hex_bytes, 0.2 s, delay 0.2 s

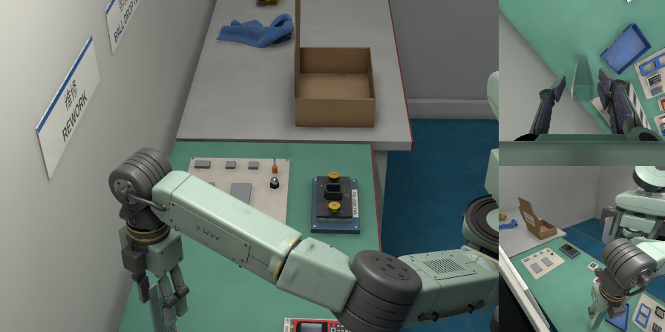R -178 860 834, 0 100 0, 78 0 -62, 56. Base. Camera 1059, -2 58 81, 100 4 0

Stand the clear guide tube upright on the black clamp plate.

8017FF806800800800CEE800800800
